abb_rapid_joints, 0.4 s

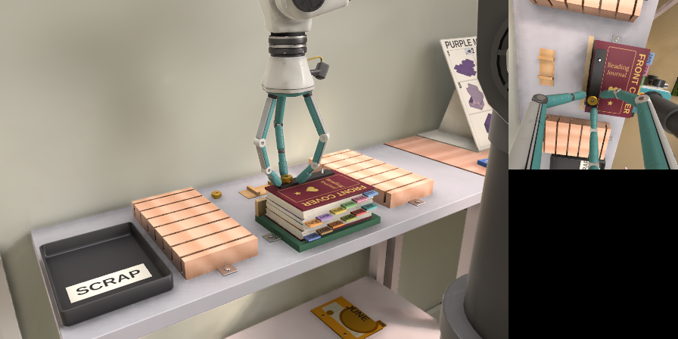R joints 61 42 -95 108 61 -74 -89, 491 -150 865, 0 0 -100, -94 34 0, 33, tips 0 -23 199, 20 10 198, -19 13 199. Torso joints 533. Base. Camera -93 255 1144, 81 -47 -35, -51 -86 -2
MoveAbsJ [61.0,41.8,-95.3,107.5,60.8,-74.1,-89.0], vmax, fine, tool0;
g_MoveTo 32.8;
Set_thumb [0.0,-23.1,198.5];
Set_index [19.6,10.5,198.4];
Set_middle [-19.2,12.8,198.9];
Set_torso [532.8];
Set_base [0.0,0.0,0.0];

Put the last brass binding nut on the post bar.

MoveAbsJ [61.8,41.7,-94.6,107.8,61.9,-75.2,-88.0], vmax, fine, tool0;
g_MoveTo 35.7;
Set_thumb [0.0,-24.3,199.6];
Set_index [21.2,11.8,199.3];
Set_middle [-19.7,13.1,199.0];
